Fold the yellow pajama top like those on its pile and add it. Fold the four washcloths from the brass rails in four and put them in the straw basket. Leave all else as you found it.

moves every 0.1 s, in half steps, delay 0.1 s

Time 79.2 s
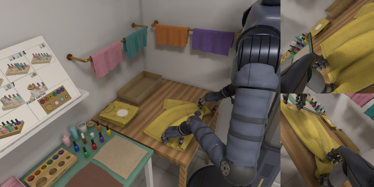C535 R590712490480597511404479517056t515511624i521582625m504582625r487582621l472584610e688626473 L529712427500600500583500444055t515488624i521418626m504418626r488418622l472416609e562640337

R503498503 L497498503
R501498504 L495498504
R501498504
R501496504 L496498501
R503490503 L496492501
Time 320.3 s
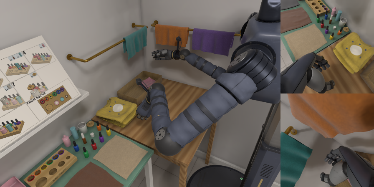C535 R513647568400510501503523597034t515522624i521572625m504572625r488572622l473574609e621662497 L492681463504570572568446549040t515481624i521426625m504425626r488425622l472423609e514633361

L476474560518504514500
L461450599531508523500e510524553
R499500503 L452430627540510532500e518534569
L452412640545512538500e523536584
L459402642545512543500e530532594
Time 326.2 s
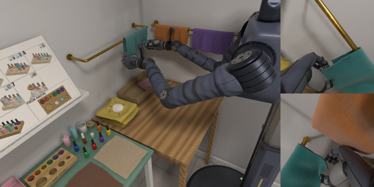C535 R501631579400502499500518598044t515518624i521577625m504576625r487577622l473579609e611655512 L474635540495513599598483508034t515478624i521429626m504429626r488428622l472426609e523632418

R502500495
R502500495
R502500495
R503500496
R503500496
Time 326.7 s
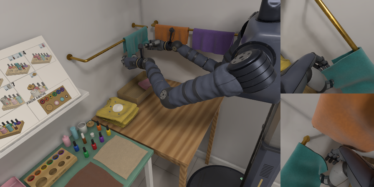C535 R502632578400502499500518598044t515518624i521577625m504576625r487577622l473579609e611655511 L474635540495513599598483507034t515478624i521429626m504429626r488428622l472426609e523632418

hold
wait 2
Rt500501500r500499500l500499500
R499506498t500506500i500498500m500499500r500495500l500495500
R502512499t501520496i500490499m500495499
R502518499502502499500t503532491i499483497m500491498r500496500l500496500
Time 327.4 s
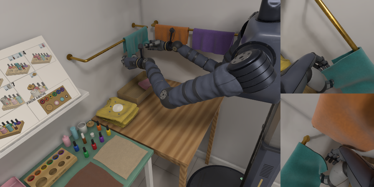C535 R502632577400502499500518598042t515519624i521576625m504576625r488575622l473577609e612656510 L474635540495513599598483507034t515478624i521429626m504429626r488428622l472426609e523632418

R503522501t503529490i499483496m500490498r500496500l500496500
R504524500503502496500t501512496i500491498m500493499r500494500l500494500
R506520499503504496500t499496503i500499500m500496500r500492500l500493500
R508512498t499490505i500502501m500499501l500494500
R512504497502502499500t499490505i500502502r500495500l500495500
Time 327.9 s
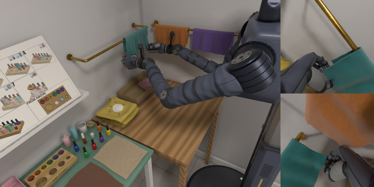C535 R503637577400504501501516599000t517549617i520560622m504565623r488567622l472569609e612657508 L474635540495513599598483507034t515478624i521429626m504429626r488428622l472426609e523632418

R522498494t499477505i501512503m500508502r500509500l500509500
R527498492
R523496493
R516496497
R509490500
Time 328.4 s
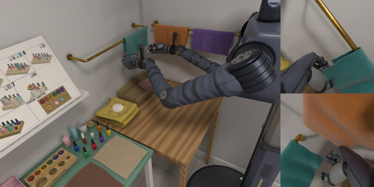C535 R508638576400505502503515599034t515523624i521571626m504572625r487572622l472574609e616659506 L474635540495513599598483507034t515478624i521429626m504429626r488428622l472426609e523632418

R504484503
R502478504
R502478504
R504480503
R501484502e503496512
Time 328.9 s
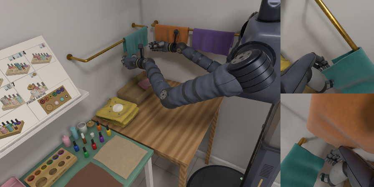C535 R509634577400505502503515599036t515521624i521572626m504572625r487573622l472575609e617658507 L474635540495513599598483507034t515478624i521429626m504429626r488428622l472426609e523632418

R500490500
hold
hold
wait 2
R499498503
R499498507
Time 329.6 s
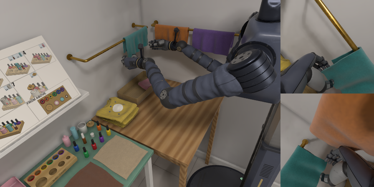C535 R509632577400505502503515599036t515521624i521572626m504572625r487573622l472575609e617658509 L474635540495513599598483507034t515478624i521429626m504429626r488428622l472426609e523632418

R498496510
R497496512
R494496512
R489498510
R485500510
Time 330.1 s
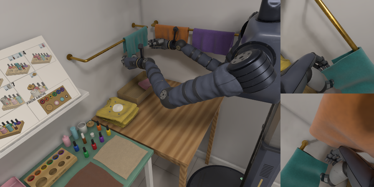C535 R508631580400505502503515599036t515521624i521572626m504572625r487573622l472575609e616656511 L474635540495513599598483508034t515478624i521429626m504429626r488428622l472426609e523632418

R483500510
R485500511
R487498511
R492500506
R494500501
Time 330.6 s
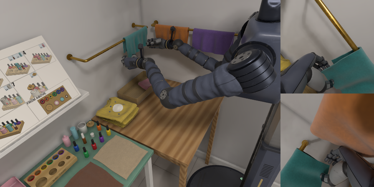C535 R505631582400505502503515599036t515521624i521572626m504572625r487573622l472575609e612655513 L474635540495513599598483508034t515478624i521429626m504429626r488428622l472426609e523632418

R494500492
R492498488
R492500488
R494500492
hold
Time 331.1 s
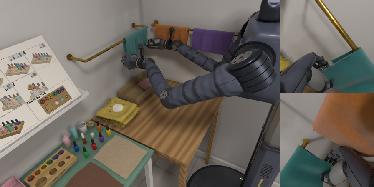C535 R502631581400505502503515599036t515521624i521572626m504572625r487573622l472575609e610655511 L474635540495513599598483508034t515478624i521429626m504429626r488428622l472426609e523632418

hold
hold
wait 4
Rt500505500i500495500m500495500r500496500l500496500 Lt500496500i500505500m500505500r500505500l500504500
Rt500506500i500494500r500495500l500495500 Lt500495500i500506500m500506500r500506500l500505500
Ri500494500m500494500r500495500l500495500 Lt500495500i500506499m500506499r500506500l500505500
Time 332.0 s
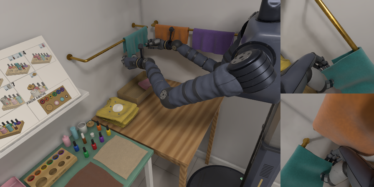C535 R502631580400505502503515599030t515524624i521569626m504569626r488571622l472573609e610655511 L474635540495513599598483507029t515476624i521431626m504432626r488431622l472428609e523632418

Rt500504500i500494500m500495500r500495500l500495500 Lt500496500i500506499m499506499r500506500l500505500
Rt500504500i500494500m500494500r500495500l500495500 Lt500496500i500505500m499506500r500506500l501506500
Rt499504500i500494500m500494500r500495500l500495500 Lt500496500r500506499l501506500
Rt499504500i500493500m500494500r500495500l500495500 Lt500496500i500504500m500505500r500506499l500506500
Rt500504500i500493500m500494500r500495500l500495500 Lt500496500i500505500m500506500r500506500l500505500
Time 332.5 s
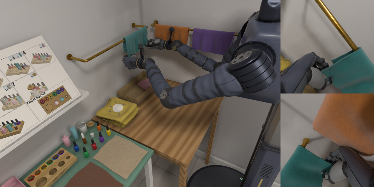C535 R502631580400505502503515599014t515531624i521559626m504560626r488562622l472564609e610655511 L474635540495513599598483507014t515469624i521439625m504440626r488440622l473437609e523632418

Rt500504500i500493500m500494500r500495500l500495500 Lt500496500i500505500m500506500l500505500
Rt500505500i500493499m500494500r500495500l500495500 Lt500496500i500505500m500506500r500505500l500506500
Rt500505500i500492498m500494500r500495500l500495500 Lt500495500i500505500m500506500r500505500l500506500
Rt500505500m500494499r500494500l500495500 Lt500495500i500505500m500506500r500505500l500506500
Rt500506499m500494499r500494500l501495500 Lt500495500i500506500r500505500l500505500
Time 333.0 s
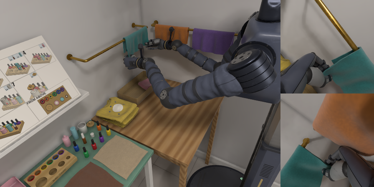C535 R502631580400505502503515599001t515535625i522551626m504551626r487554622l472556609e610655511 L474635540495513599598483507000t515463625i521446626m503450626r487449622l472447610e523632418

Rt500504499i499497499m500498499r500494500l501493500 Lt500493499i500507498
Rt502521493i498488495m501494497 Lt500492499i500506498m501503499
Rt504535483i497480490m501490494 Lt501480493i499511496m501506497
Rt506545474i496474486m501487492 Lt504464483i498518492m501510494
Rt506543475 Lt506453472i497525487m502514491
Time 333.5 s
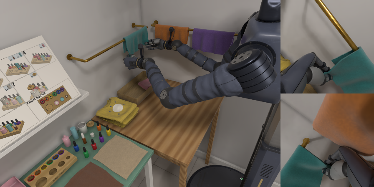C535 R502631580400505502503515599000t515538625i522551626m504548625r487548622l473549609e610655511 L474635540495513599598483507000t515463626i521449626m503452626r487453622l472451610e523632418

hold
Rm501488493 Lt506455473m503511493
hold
hold
Lm502512493
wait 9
R504498494499500498500 L504496494500498500500
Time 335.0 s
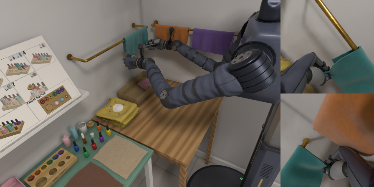C535 R502631580400505502503515599000t516539625i522551626m504548625r487547622l473549609e610655511 L474635540495513599598483508000t515461625i521449626m503453625r487453622l472451610e523632418

R507498488498498496500 L507496488e490502485
R510498480497498495500 L512494479499496498500
R512498474497496493500 L513490472498496496500
R514498469495496494500 L516490468498496496500
R517498470494496492500 L518488467498494496500
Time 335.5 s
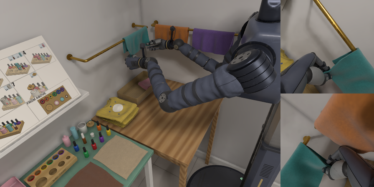C535 R505631576400509500502517598000t516539625i522551626m504548625r487547622l473549609e612656510 L476633535492514599598482511000t515461625i521449626m503453625r487453622l472451610e522633414

R515498471494496492500 L518488469500494496500
R512498474497496493500e519500507 L515492471500496496500
R510500480497496495500e516500506 L512494479499496498500
R508500485497498495500e511500504 L508494485
Re505500502
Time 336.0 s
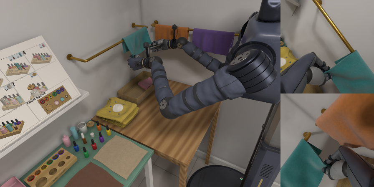C535 R508631569401515497500522598000t515539624i522551626m504548625r487547622l473549609e617657510 L480631528488515598597479515000t515461625i521449626m503453625r487453622l472451610e522637408

hold
L500500500
hold
hold
hold
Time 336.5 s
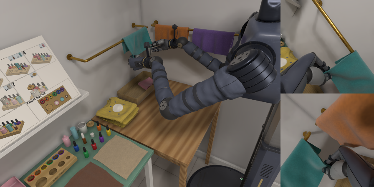C535 R508631568401516497500522598000t515539624i522551626m504548625r487547622l473549609e617657510 L480631527488515598597479515000t515461625i521449626m503453625r487453622l472451610e522637407

hold
hold
L500500500499500498500
hold
hold
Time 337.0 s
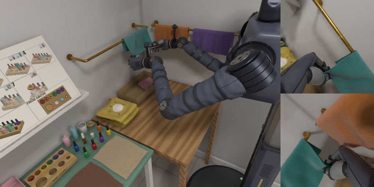C535 R508631568401516497500522598000t515539624i522551626m504548625r487547622l473549609e617657510 L480631527488515598596478515000t515461625i521449626m503453625r487453622l472451610e522637407

hold
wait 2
R501498497 L501500497
R502498490499498498500 L502498490
R505498482 L504498480499498498500e492500484
R508496470498496496500 L507496468497498495500
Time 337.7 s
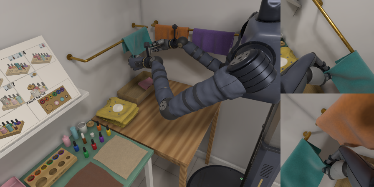C535 R509631568401517496500522597000t515539624i522551626m504548625r487547622l473549609e617657510 L481631526488515598596479515000t515461625i521449626m503453625r487453622l472451610e522637407

R511494459495496494500 L511494457497498493500
R512492452497496493500 L514494451495498494500
R515494448497496493500 L514496447495496494500
R515496448496496491500 L514498447494496492500
R515498448494494492500 L515498448494498492500e492504460
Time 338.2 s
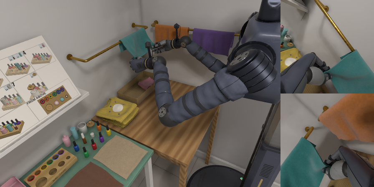C535 R512630557403521492498525597000t515539624i522551626m504548625r487547622l473549609e619659507 L483630515486520597595474519000t515461625i521449626m503453625r487453622l472451610e520639398

R515498448494494492500 L515498448496498491500e492502460
R515498448494494492500 L514498447496496491500e495504462
R517498448496496491500 L516498446494498492500
R517502448496498491500e506506484 L516502446494500492500
R516504446493500490500e514500502 L516504446493500490500
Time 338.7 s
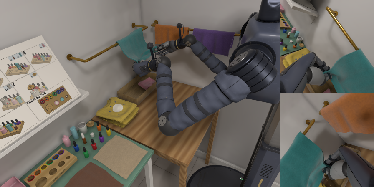C535 R516629543405528487496530595000t515539624i522551626m504548625r487547622l473549609e621660503 L488629501485526596592468523000t515461625i521449626m503453625r487453622l472451610e519641387

R515508444493500490500e514500507 L515508444493500490500
R516510446493498490500e508504494 L515510444493500490500
R516514446493498490500e505506482 L516514446493500490500
R520516448493500490500e509504491 L518516449493500490500
R522518454493500490500e514502498 L522518454493500490500
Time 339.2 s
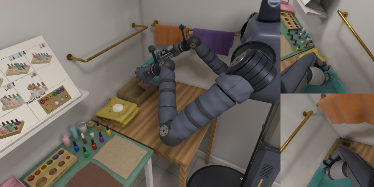C535 R521632528408536485499536593000t515539624i522551626m504548625r487547622l473549609e624661501 L492632486488533594588461525000t515461625i521449626m503453625r487453622l472451610e519641375

R525518464493500490500e520500506 L527518463493500490500
R528520471493498490500e523500502 L528520471493500490500
R530526475493498490500e525502492 L528526475493500490500
R530530475493500490500e528504484 L530530475493500490500
R528534475493500490500 L530534475494500492500
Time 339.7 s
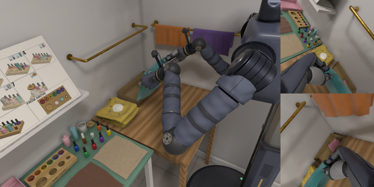C535 R528638519411543482502542591000t515539624i522551626m504548625r487547622l473549609e629662500 L499638476491539591585454528000t515461625i521449626m503453625r487453622l472451610e521642367

R529538477493500490500 L528538475494500492500
R529542477494500492500 L527542478493500490500
R528544480496500491500 L528546480493500490500
R527544483496500491500 L526546481494500492500e516506477
R524542484494500492500 L523542483495500494500e512504479
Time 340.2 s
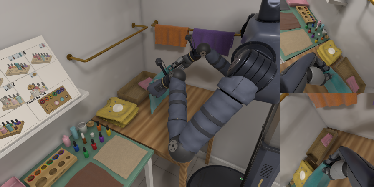C535 R536649512415549480506546588000t515539624i522551626m505548625r487547622l473549609e639663494 L507649470494545589580449531000t515461625i521449626m503453625r487453622l472451610e526645362

R518534487495500494500 L516532488496500495500
R511524490 L514526491497500495500
R506514495 L506514495
R502504499499500498500
hold
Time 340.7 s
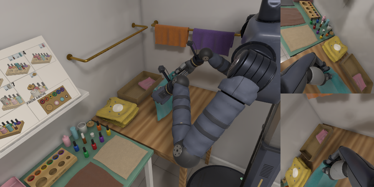C535 R540657509418552478508549587000t515539624i522551626m505548625r487547622l473549609e646662490 L511657467497548588578446532000t515461625i521449626m503453625r487453622l472451610e529647358

hold
hold
hold
hold
hold
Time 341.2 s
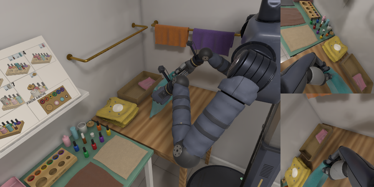C535 R540657509418553478509549587000t515539624i522551626m505548625r487547622l473549609e645662491 L511657467497548588578447532000t515461625i521449626m503453625r487453622l472451610e529647358

hold
hold
hold
hold
hold
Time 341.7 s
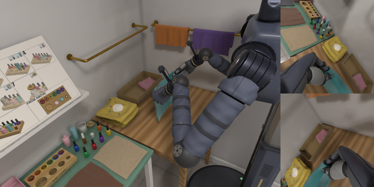C535 R540657509418553478509549587000t515539624i522551626m505548625r487547622l473549609e645662490 L511657467497548588578447532000t515461625i521449626m503453625r487453622l472451610e529647358

hold
hold
hold
hold
hold
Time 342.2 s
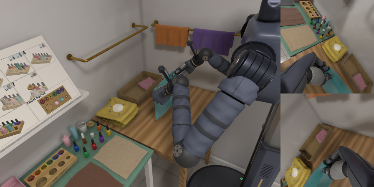C535 R540657509418553478509549587000t515539624i522551626m505548625r487547622l473549609e645662491 L511657467497548588578446532000t515461625i521449626m503453625r487453622l472451610e529647358

hold
hold
hold
hold
hold
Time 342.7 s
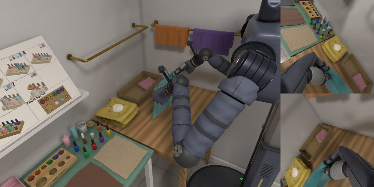C535 R540657509418553478509549587000t515539624i522551626m505548625r487547622l473549609e645662491 L511657467497548588578446532000t515461625i521449626m503453625r487453622l472451610e529647358

hold
hold
hold
hold
hold
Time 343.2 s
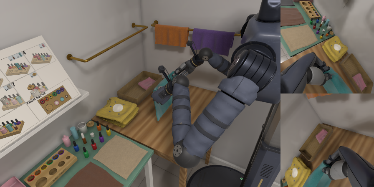C535 R540657509418553478509549587000t515539624i522551626m505548625r487547622l473549609e645662491 L511657467497548588578447532000t515461625i521449626m503453625r487453622l472451610e529647358

hold
hold
hold
hold
hold
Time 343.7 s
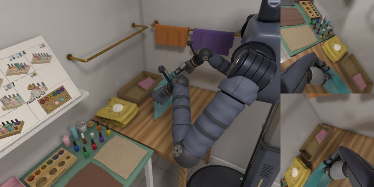C535 R540657509418553478509549587000t515539624i522551626m505548625r487547622l473549609e645662491 L511657467497548588578447532000t515461625i521449626m503453625r487453622l472451610e529647358

hold
hold
hold
hold
hold
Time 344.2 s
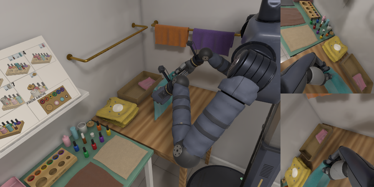C535 R540657509418553478509549587000t515539624i522551626m505548625r487547622l473549609e645662491 L511657467497548588578447532000t515461625i521449626m503453625r487453622l472451610e529647358

hold
hold
hold
hold
hold
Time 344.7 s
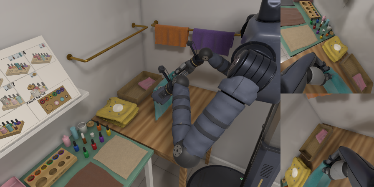C535 R540657509418553478509549587000t515539624i522551626m505548625r487547622l473549609e645662491 L511657467497548588578447532000t515461625i521449626m503453625r487453622l472451610e529647358

hold
hold
hold
R500508500 L500508500
R500516500 L500516500497500499500
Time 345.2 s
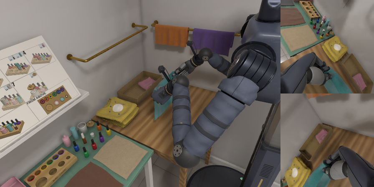C535 R540657509418553478509549587000t515539624i522551626m505548625r487547622l473549609e645662491 L511657467497548588578447532000t515461625i521449626m503453625r487453622l472451609e529647358

R498526501499500498500e511498504 L499524503496500497500
R498532501497500495500 L497530504496498497500
R495536503496500495500 L495536504496498497500
R494538505496500495500 L495538504494498496500
R494538505497500495500 L493538503494498496500e501502506
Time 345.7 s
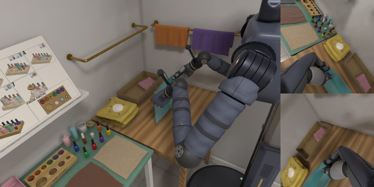C535 R539664510419555477510550586000t515539624i522551626m505548625r487547622l473549609e647662490 L511664467497550586577446534000t514461625i521449626m503453625r487453622l472451609e531648358

R491538504497500495500 L492538506496498495500e499500507
R487536506496500495500 L490536507496498495500
R486534509496500495500 L488534508496500495500
R484532512497500495500 L483532510495500494500
R480530514497500493500 L478530515495500494500
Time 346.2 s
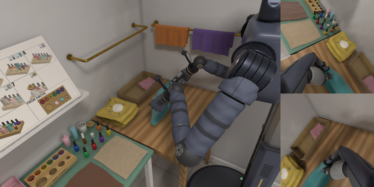C535 R537673511422557476512553584000t515539624i522551626m505548625r487547622l473549609e646662490 L509673469497554584574445538000t514461625i521449626m503453625r487453622l472451609e531649360

R477528517495500494500 L475528517495500494500
R476528518495500494500e474500519 L473528517496500495500
R474528519497500495500 L473528517497500495500
R472528520497500495500 L474528519497500493500
R472528520495500494500 L473526517495500494500e486496527
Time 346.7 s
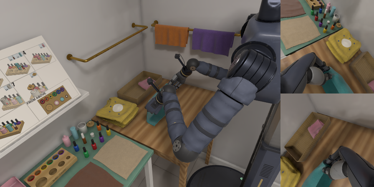C535 R531681515425560473515555582000t515539624i522551626m505548625r487547622l473549609e639663494 L502681473501558582571443540000t514461625i521449626m503453625r487453622l472451610e530649365

R474526519495500494500 L473528517495500494500e486494527
R476528518497500493500 L473528517495500494500e489494528
R475528517497500493500 L476528518495500494500e491496528
R475528517494500492500 L475528517495500494500e491496528
R475528517494500492500 L475528517494500492500e491496528
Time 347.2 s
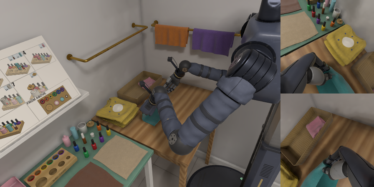C535 R523690520429564471518557580000t515539624i522550626m505548625r487547622l473549609e630662497 L495690478505561579567440543000t514461625i521449626m503453625r487453622l472451610e527648373

R476528518496500491500 L475526517494500492500e491494531
R475528517496500491500e469492524 L475528517494498492500
R476524516495500494500e473488526 L476526514495498494500
R481522516495500494500e476488529 L480522514497500493500
R485516511e481490520 L485516510497500495500
